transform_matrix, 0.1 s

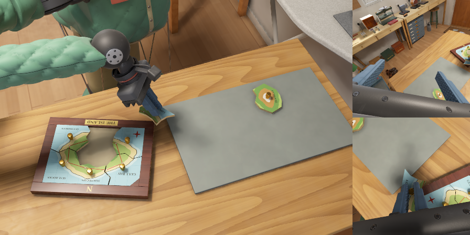R 564 -179 96, 39 28 -88, 64 -76 4, 12. L 717 246 461, 58 -67 -46, -81 -42 -40, 110. Camera 1066 -467 913, -46 32 -83, 57 82 0
right matrix: 0.657 0.643 0.393 0.564 0.580 -0.765 0.281 -0.179 0.481 0.043 -0.876 0.096; gripper: 0.012
left matrix: -0.073 -0.812 0.579 0.717 -0.610 -0.424 -0.670 0.246 0.789 -0.402 -0.464 0.461; gripper: 0.110

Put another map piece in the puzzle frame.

right matrix: 0.550 0.754 0.360 0.551 0.676 -0.655 0.338 -0.215 0.491 0.058 -0.869 0.095; gripper: 0.000
left matrix: -0.074 -0.812 0.579 0.717 -0.610 -0.423 -0.670 0.246 0.789 -0.403 -0.464 0.461
